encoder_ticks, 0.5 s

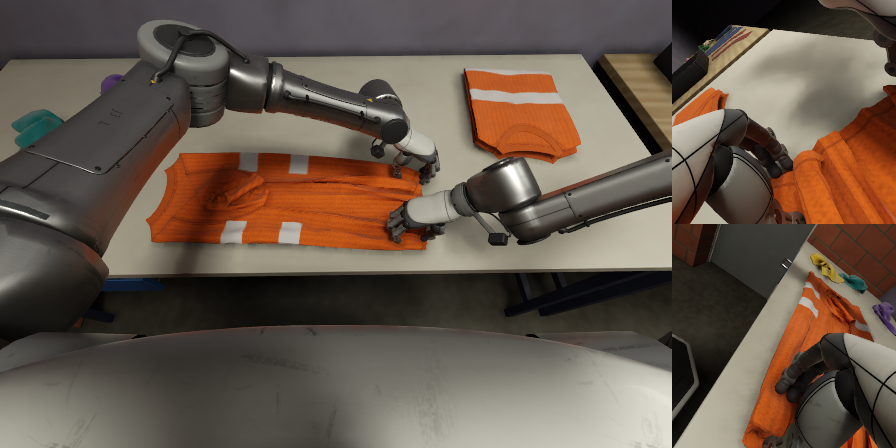R joints 76 70 -127 131 13 -9 40, 394 -177 839, 0 2 -100, 10 99 2, 44, tips 14 20 134, 25 81 135, 7 80 135, -11 81 132. L joints 82 14 -95 81 98 -30 -20, 567 -197 839, 0 -2 -100, 10 100 -2, 44, tips 14 -20 134, 25 -81 135, 7 -81 135, -11 -81 132. Torso joints 750. Base. Head 0 62. Camera 119 -2 1429, 47 0 -88, 0 -100 0
2914,2848,599,3540,2195,1946,2502,44,14,20,134,25,81,135,7,80,135,-11,81,132,2981,2209,968,2973,3158,1702,1818,44,14,-20,134,25,-81,135,7,-81,135,-11,-81,132,750,0,0,2048,2047,2754

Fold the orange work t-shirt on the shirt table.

2908,2843,604,3533,2195,1947,2502,29,15,36,132,24,73,134,7,77,135,-11,76,132,2978,2210,970,2971,3161,1700,1814,29,15,-35,132,24,-72,134,7,-77,134,-11,-75,132,749,0,0,2048,2047,2754
